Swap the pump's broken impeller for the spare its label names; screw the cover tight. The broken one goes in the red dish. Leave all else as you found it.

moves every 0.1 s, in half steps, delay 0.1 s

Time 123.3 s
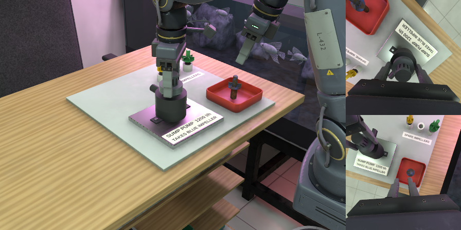C533 R542600467472595513542500591024e628525488 L497614453500600500487500401067e553526405

L503498499500392500500
L503498499500390500500
L503498499500392500500
L502498501500394500500
L502498501500394500500
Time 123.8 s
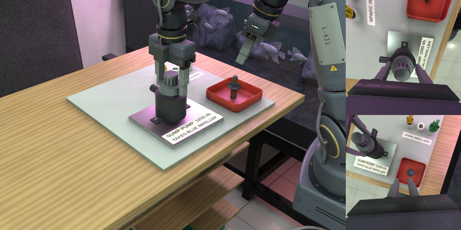C533 R542600467472595513542500591024e628525488 L497613452500600500571500430067e556525409

L503498499500392500500
L503498499500392500500
L503498499500392500500
L503498499500396500500
L503498499500404500500e519506540
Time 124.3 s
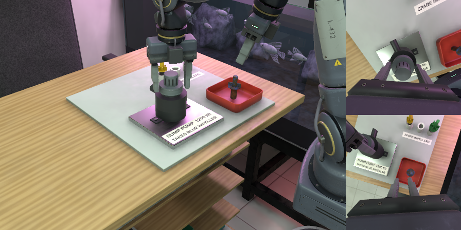C533 R542600467472595513542500591024e628525488 L497613452500600500594500534067e561525416

L502500501500420500460
L502498501499446502460
L503498499500468500460
L503498499500486500460e506504516
L503498499500496500490
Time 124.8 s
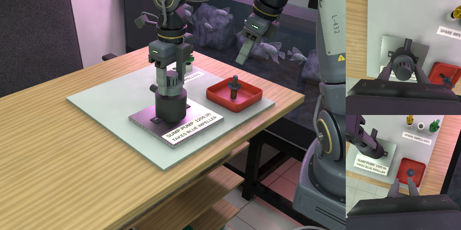C533 R542600467472595513542500591024e628525488 L497613452500600500563500577058e565526423

L503498499500500500490
L503498499500502500490
hold
L503498499500500500500
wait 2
L503498499500528500500
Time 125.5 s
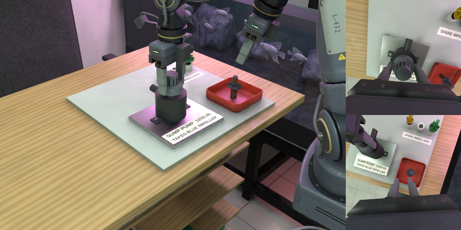C533 R542600467472595513542500591024e628525488 L497613453500600500562500578058e565527425

L503498499500558500500
L503500499500580500500
L503500499500594500500
L504500500500602500500
L504500500500604500500
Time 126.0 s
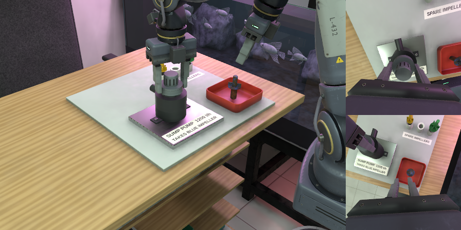C533 R542600467471595513542500591024e628525488 L497613452500600500591500542058e562526419

L504500500500602500500
L504500500500604500500
L506500501500604500500
L506500501500604500500
L507500499500600500500
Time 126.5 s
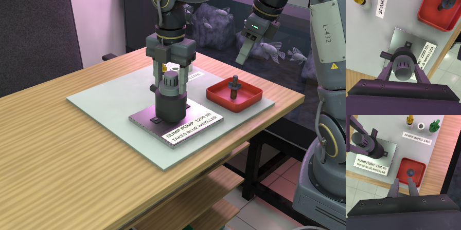C533 R541600467472595513542500591024e628525488 L497614452500600500585500448058e557525411

L507500499500604500500
L507500499500604500500
L509500500501602498500
L510500498501602498500
L508500497501602498500
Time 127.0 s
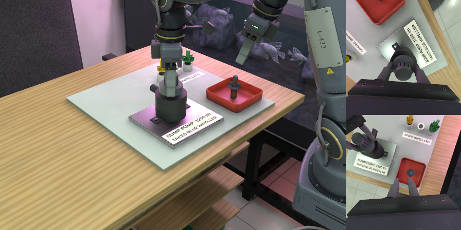C533 R541600467472595513542500591024e628525488 L497614453499600500505500400058e553526406

L508500497499604497500
L509500495498604499500
L509500495498602499500
L507500494498602499500
L507500494498602499500
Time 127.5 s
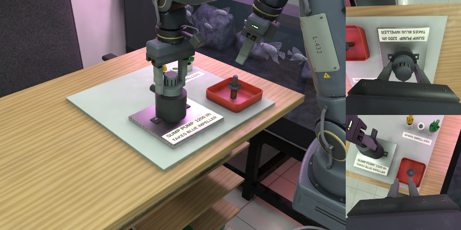C533 R541600467472595513542500591024e629525488 L497614453499600501420500439058e550527402

L507500494498602499500
L505500494498602499500
L505500494497604501500
L505500494497600501500
L505500494497604501500
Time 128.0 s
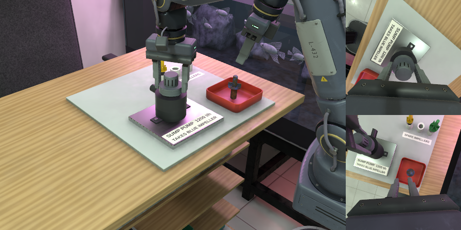C533 R542600467472595513542500591024e629525488 L497614453500600501408500540058e547528398

L502500495500604500500e495504496
L502500495500604500500
L502500495499600502500
L502500496499600502500
L502500496500592500500
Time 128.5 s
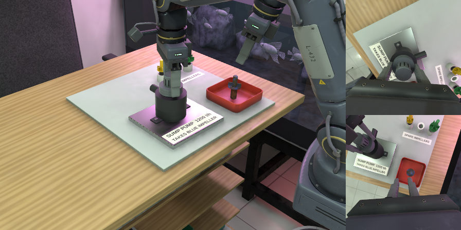C533 R542600467472595513542500591024e629525488 L497614453500600500482500598058e546529396

L502500496500582500500
L502500496500570500500
L503500499500556500500
L503500499500546500500
L503498499500536500500
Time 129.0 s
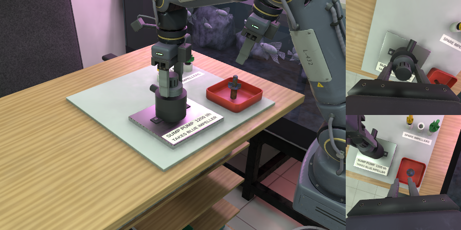C533 R542600467472595513542500591024e628525488 L497614453500600500551500586058e544530394

L503498499500530500500
L503498499500524500500
L503500499500516500500
hold
hold
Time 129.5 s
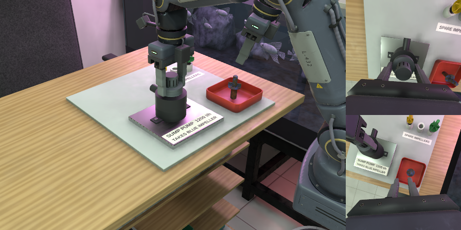C533 R542600467472595513542500591024e628525488 L497614452500600500569500572058e543530394

L503500499500504500523
hold
hold
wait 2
L502498501
hold
